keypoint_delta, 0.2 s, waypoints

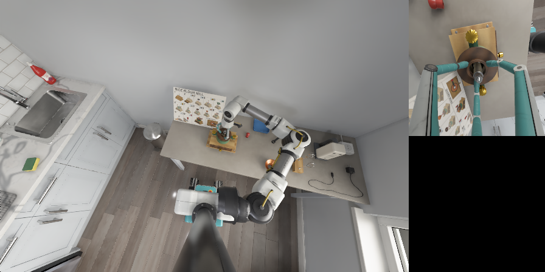R 146 928 434, -1 100 -2, -80 -2 -60, 47, tips 0 -30 198, 28 16 199, -25 14 198. Base. Camera 1078, 0 91 41, 100 0 0

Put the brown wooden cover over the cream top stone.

R498506499489499494513501511t500519495i473483490m522488492
